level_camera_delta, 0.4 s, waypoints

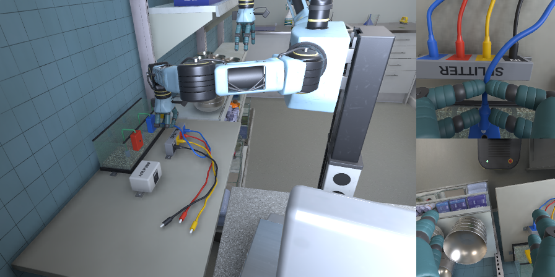R 141 220 1109, 0 100 0, -36 0 -93, 112, tips 19 -66 131, 19 66 131, -19 66 131, -19 -66 131. L -176 474 881, 1 100 0, -20 0 -98, 0, tips 19 7 108, 19 -8 108, -19 -12 107, -19 10 107. Base. Camera 1465, -2 51 86, 100 5 0

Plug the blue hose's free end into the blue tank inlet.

R500500500 L492500502500496504500t500487489i500519481m500519483r500481483 B500500500
